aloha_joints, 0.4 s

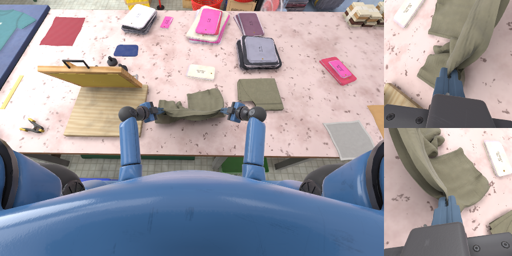R joints 11 -2 100 36 -71 -95, 532 -175 225, 51 47 -72, 86 -28 43, 3. L joints 10 -2 100 36 -71 -95, 532 173 225, 51 -47 -72, -86 -28 -43, 4. Torso joints 830. Base. Head 0 66. Camera 90 0 984, 41 0 -91, 0 -100 0
[0.179, -0.040, 1.742, 0.620, -1.239, -1.652, 0.05, 0.189, -0.038, 1.737, 0.630, -1.244, -1.663, 0.04, 0.830, 0.000, 0.000, 0.000, 0.001, 1.152]

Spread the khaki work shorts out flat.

[0.200, -0.151, 1.727, 0.600, -1.236, -1.748, 0.06, 0.207, -0.144, 1.722, 0.601, -1.252, -1.759, 0.02, 0.830, 0.000, 0.000, 0.000, 0.001, 1.152]
